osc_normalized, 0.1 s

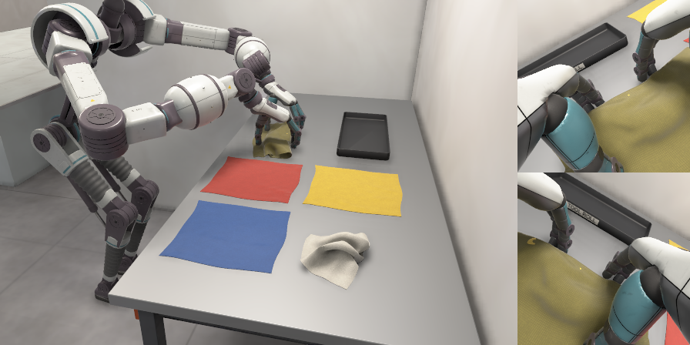R 767 -108 885, -1 16 -99, 99 16 2, 101, tips 21 -3 153, 30 119 155, 6 119 154. L 761 22 886, 0 -17 -99, -100 8 -1, 90, tips 21 -3 153, 30 -113 155, 6 -113 155. Base. Camera 1040 -1446 1435, -22 87 -44, 97 24 0

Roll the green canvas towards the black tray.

[0.000, 0.000, 0.000, 0.000, 0.000, 0.000, -0.71, 0.000, 0.000, 0.000, 0.000, 0.000, 0.000, 0.000, 0.000, 0.000, 0.000, 0.000, 0.000, 0.000, 0.000, 0.000, -0.52, 0.000, 0.000, 0.000, 0.000, 0.000, 0.000, 0.000, 0.000, 0.000, 0.000, 0.000, 0.000]
